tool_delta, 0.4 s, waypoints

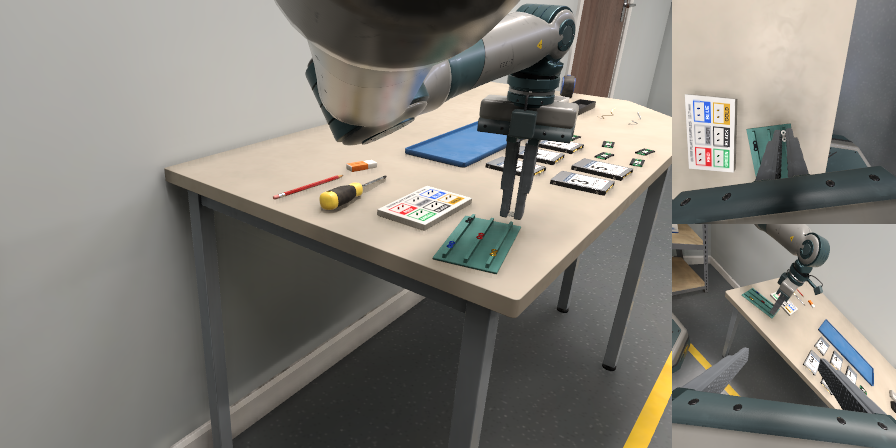R 577 154 738, -66 64 39, 14 -40 91, 128. L 277 329 797, -1 100 0, 90 0 -44, 9. Camera 364, 1 41 91, 100 -1 0

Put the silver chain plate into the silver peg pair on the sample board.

R500500500500500500500 L502471485500500500501
